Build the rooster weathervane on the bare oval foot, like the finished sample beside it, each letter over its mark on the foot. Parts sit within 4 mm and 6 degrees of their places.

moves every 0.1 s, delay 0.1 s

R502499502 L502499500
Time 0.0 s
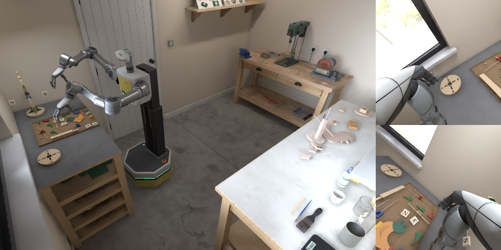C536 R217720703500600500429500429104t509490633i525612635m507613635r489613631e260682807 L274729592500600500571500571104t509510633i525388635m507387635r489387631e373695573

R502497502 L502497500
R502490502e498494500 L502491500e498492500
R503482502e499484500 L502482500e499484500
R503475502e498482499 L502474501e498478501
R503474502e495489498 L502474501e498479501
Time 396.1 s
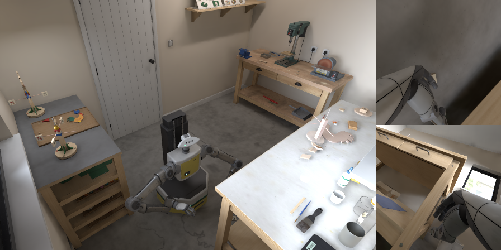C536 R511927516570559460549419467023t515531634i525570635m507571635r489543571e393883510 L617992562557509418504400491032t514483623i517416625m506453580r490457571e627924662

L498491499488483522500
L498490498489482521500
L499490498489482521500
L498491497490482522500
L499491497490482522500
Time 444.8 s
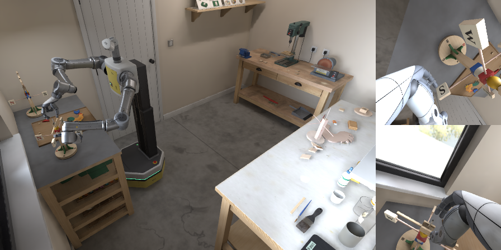C536 R259721577505598482404501474042t514522634i526581636m507580635r489544571e244664675 L296749570477498597499400498042t512489630i516409631m507453580r489457571e385722567

Rt497484501i496517502m499480484
Rt496475500i493523500m499470463
Rt496475498i492522498m500476457
Rt498483498i495515497m501489466
Rm501497486
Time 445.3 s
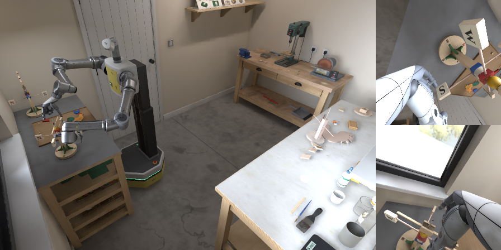C536 R259721577505598482404501474069t509493634i517609635m506547588r489544571e244664675 L296749570477498597499400498042t513489630i516409631m507453580r489457571e385722567

Rm501500494
Rm500501496
Rm500501497
Lt499503502i502496503m500500507
Lt498509504i504489505m499495527
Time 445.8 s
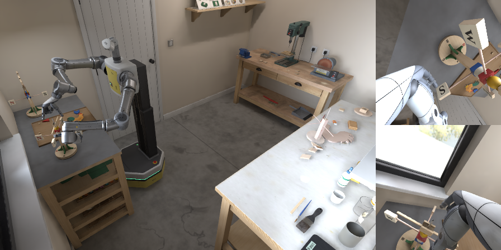C536 R259721577505598482404501474073t509490633i517612634m507547580r489544571e244664675 L296749570477498597499400498043t512490630i516408632m507453582r489457571e385722567

Lt497515504i507484504m499469547
Lt497517501i506487501m500442544
Li505493499m501447524
Li503496499m502465506
Lm501485500
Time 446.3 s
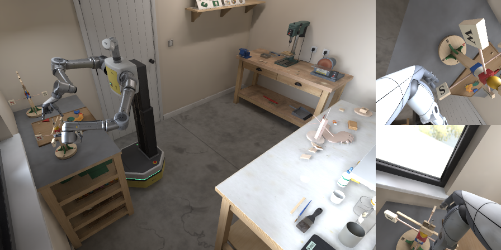C536 R259721577505598482404501474073t509490633i517612634m507547580r489544571e244664675 L296749570477498597499400498102t509510633i525390635m506394635r489457571e385722567

hold
Lm500498500
R499497505t501505501i500498501 L500495503t501495501i500505501m500503500
R496492516503497500500t501509501i499494501 L499483505499498501500t501492501i500508501m500507500
R493486528506494500500t502511501i500491501 L499469507498496502500t502490500i500510500m500510500
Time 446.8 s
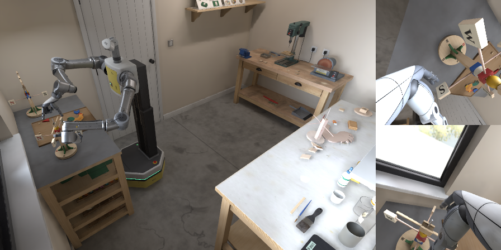C536 R258719580506599485404501471064t510497634i516607636m507547580r489544571e243663677 L296745571476499597500400499093t510503634i525395636m507392635r489457571e386721567

R490481539509490500500t502510500i500491500 L498456511498494503500t502490500i500510500m500511500
R488481545512487500500t502510498i500491500 L496449516498492505500t502490500i500510500m500511500
R487485548514485499500t502510495i500490498e481484529 L493451524497490506500t502490500i500510500m500510500
R487490547515484498500t501506497i500490494e482486530 L488460532497488506500t502490500i500511500m500510500
R487494546516483498500t501504496i500496497 L483475542497487506500t502490500i500511500m500510500
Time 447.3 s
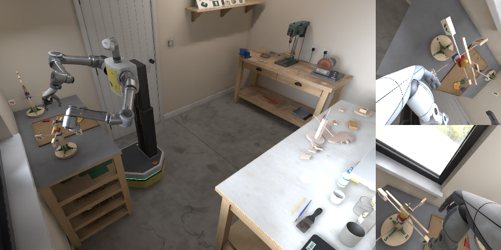C536 R252712604508599509414511449041t513512630i516590632m507547580r489544571e232654693 L291723582459501591509401505060t512488634i525412636m507410635r489457571e397713565

R487496546516481497500t501502497i500497496 L480490548498488506500t502490500i500511500m500511500
R488497545516480497500t500504499i500497500m500500499 L480505550498489505500t502490500i500510500m500511500e506517506
R488497543516480497500t500499500i500500499m500499500 L482515545498491505500t501491500i500510500m500511500e502522507
R489499542516479496500t500501500i500499500m500499500 L487523534499493504500t501491500i500506500m500511500e501521507
R490500541515478495500t500505499i500495499m500500499r500500499 L493524521t501493500i500506500m500505500
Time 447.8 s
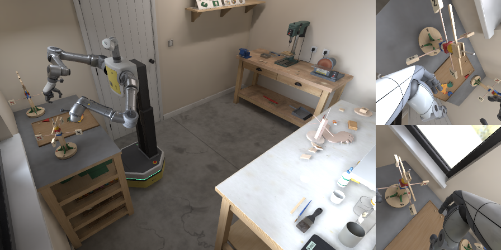C536 R246711628504593538439532428037t513514628i516588630m507546580r489544571e224651709 L281729603445501584515402511030t515473634i525426636m507427635r489457571e401719568

R490500541514478495500t501511498i501489498m500500496r500500497 L497515510500498501500t500498500m500504500
R490500541514478494500t500498500i500502500m500501500r500500501 Lt500498500
R491500540513477493500t499495500i499505499m500500502 Lt500497499i500503499m500503499r500500499
R491500540513476493500r500500502 Lt500501500i500500499m500501500r501500500
R491500540512476493500i500502499 Lt500501500
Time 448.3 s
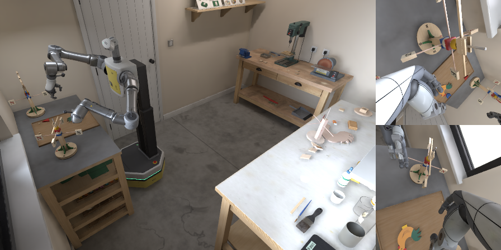C536 R241711649493582558476555420037t513514628i516587629m507547580r489544572e219653723 L281731604445500583516402511024t515470634i525430635m507430635r490457571e402722569

R491500539511476492500 Lt500497500i500501500m500501500r500500499
R491502539511476491500 Lt501492499i500504500m500504499r500500497
R491504540510476490500e495504524 Lt500492498
R491505540509476490500e495506525 Lt500502501i500498501m500498501r500500501
R492507539508476490500 Lm500496501
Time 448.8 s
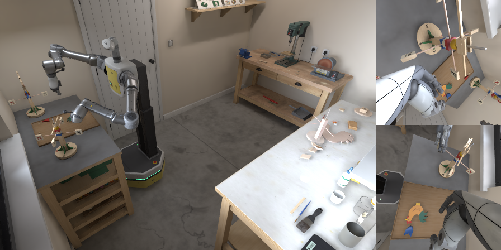C536 R236712667480574564516567428037t513514628i516588629m507547580r489544572e215655737 L281731604445500583516402511015t516464633i525433635m507433635r490457569e402722569

R492510538507476489500 Li500497500
R492514538507476488500
R492517537506477488500
R493521535505477487500
R493524533505477487500
